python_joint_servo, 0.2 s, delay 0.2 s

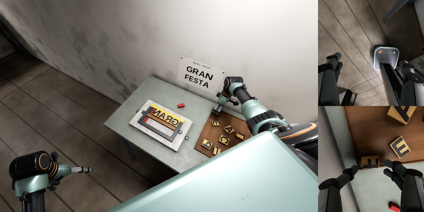R joints 16 41 52 41 -77 -144, 434 -594 924, 0 0 -100, -49 87 0, 57, tips 0 -38 146, 12 37 147, -12 37 147. L joints -8 12 118 13 -109 96, 363 279 1001, 0 0 -100, 0 -100 0, 126, tips 0 75 145, 12 -74 147, -12 -74 147. Torso joints 924. Base. Camera 119 -31 1676, 53 -24 -81, -41 -91 0
right.servo_j([0.282, 0.723, 0.912, 0.709, -1.350, -2.506])
right.gripper.move(0.057)
right.move_thumb(0.000, -0.038, 0.146)
right.move_index(0.012, 0.037, 0.147)
right.move_middle(-0.012, 0.037, 0.147)
left.servo_j([-0.144, 0.214, 2.063, 0.224, -1.908, 1.677])
left.gripper.move(0.126)
left.move_thumb(0.000, 0.075, 0.145)
left.move_index(0.012, -0.074, 0.147)
left.move_middle(-0.012, -0.074, 0.147)
torso.move(0.924)
base.move(0.000, 0.000, 0.000)

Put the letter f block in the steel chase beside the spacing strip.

right.servo_j([0.333, 0.686, 0.794, 0.672, -1.289, -2.558])
right.gripper.move(0.058)
